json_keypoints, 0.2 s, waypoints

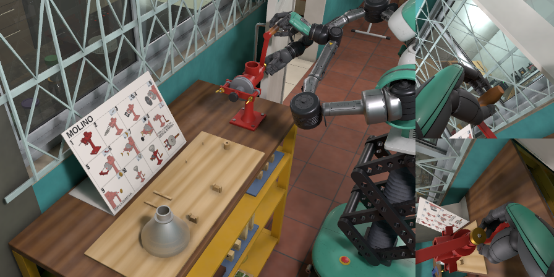R 580 39 182, 0 100 -2, 80 -1 -60, 16, tips 10 29 123, 23 65 125, 6 57 123, -10 43 56, -22 42 51. L 561 8 339, 85 14 -51, -52 3 -85, 22, tips 15 -27 124, 25 -64 125, 6 -64 125, -10 -43 56, -22 -42 51. Base. Camera 17 1468 1024, 39 -68 -62, -87 -50 0
{"right": {"points": [579.7, -80.9, 184.0, 565.7, 39.3, 193.0, 594.8, 38.8, 171.2], "thumb": [10.4, 29.4, 123.4], "index": [22.7, 64.9, 125.2], "middle": [5.6, 56.7, 122.8], "ring": [-10.0, 42.9, 55.6], "little": [-21.9, 41.7, 50.8]}, "left": {"points": [459.0, -8.2, 400.5, 549.9, 9.1, 321.2, 571.6, 7.9, 356.9], "thumb": [15.5, -27.4, 124.1], "index": [24.8, -64.3, 125.2], "middle": [5.5, -64.0, 125.2], "ring": [-10.3, -42.8, 55.6], "little": [-21.8, -41.7, 50.6]}, "base": [0.0, 0.0, 0.000]}

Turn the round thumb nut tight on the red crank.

{"right": {"points": [583.7, -82.9, 185.2, 576.8, 37.2, 190.0, 593.6, 36.8, 177.3], "thumb": [22.5, 49.4, 117.5], "index": [21.7, 52.8, 121.3], "middle": [5.6, 55.7, 122.9], "ring": [-10.1, 42.7, 55.7], "little": [-21.5, 41.7, 50.8]}, "left": {"points": [459.6, -8.2, 400.6, 554.2, 8.8, 327.5, 568.2, 8.0, 350.3], "thumb": [15.4, -57.2, 112.2], "index": [21.7, -49.2, 120.1], "middle": [5.2, -51.8, 120.8], "ring": [-10.7, -42.2, 56.0], "little": [-21.2, -41.1, 51.5]}, "base": [0.1, -0.2, -0.001]}
